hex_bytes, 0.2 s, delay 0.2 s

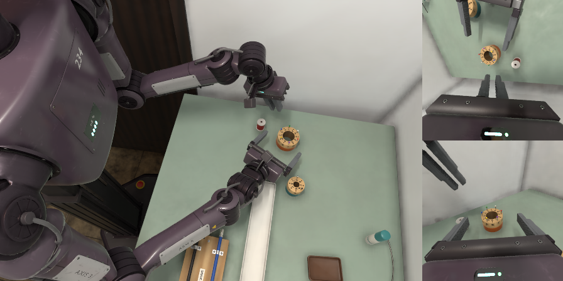R 177 812 390, 61 30 73, 77 0 -64, 110. L 161 740 485, 41 91 -7, -80 40 45, 12. Base. Camera 896, -4 89 45, 100 4 0

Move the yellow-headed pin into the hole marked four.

7627ED97A7E77FD80C1A28AE7668EA6A9869805E40800800800
